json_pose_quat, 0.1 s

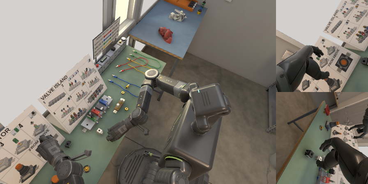R 360 61 80, 49 -9 -87, 17 99 0, 40, tips 15 20 124, 24 74 125, 6 74 125, -10 40 66, -21 40 59. L 553 324 218, 52 9 -85, -79 44 -43, 65, tips 15 -7 124, 23 -87 125, 7 -86 125, -10 -40 66, -22 -39 59. Base. Camera 195 440 1065, 14 -59 -79, -88 -44 17
{"right": {"position": [0.360, 0.061, 0.080], "rotation": [0.258, 0.084, 0.962, -0.022], "gripper": 0.040, "thumb": [0.015, 0.020, 0.124], "index": [0.024, 0.074, 0.125], "middle": [0.006, 0.074, 0.125], "ring": [-0.010, 0.040, 0.066], "little": [-0.021, 0.040, 0.059]}, "left": {"position": [0.553, 0.324, 0.218], "rotation": [0.252, -0.520, 0.809, -0.105], "gripper": 0.065, "thumb": [0.015, -0.007, 0.124], "index": [0.023, -0.087, 0.125], "middle": [0.007, -0.086, 0.125], "ring": [-0.010, -0.040, 0.066], "little": [-0.022, -0.039, 0.059]}, "base": [0.000, 0.000, 0.000]}

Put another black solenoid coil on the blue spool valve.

{"right": {"position": [0.361, 0.062, 0.060], "rotation": [0.257, 0.079, 0.963, -0.022], "gripper": 0.039, "middle": [0.007, 0.074, 0.125]}, "left": {"rotation": [0.253, -0.520, 0.809, -0.104], "index": [0.024, -0.087, 0.125], "little": [-0.021, -0.039, 0.059]}}
